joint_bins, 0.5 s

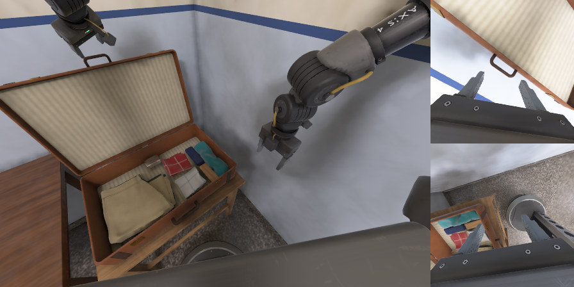R joints 138 25 -146 136 -40 12 69, 394 -247 337, 0 1 -100, -90 -43 0, 81. L joints 127 15 -122 57 -73 -3 1, 766 330 600, 65 37 -67, -69 66 -30, 76. Torso joints 719. Base. Head -9 49. Camera 128 -12 752, 65 -10 -75, -15 -99 0

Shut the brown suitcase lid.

128 128 128 128 128 128 128 187 122 129 143 116 120 123 182 141 128 128 128 128 128 128
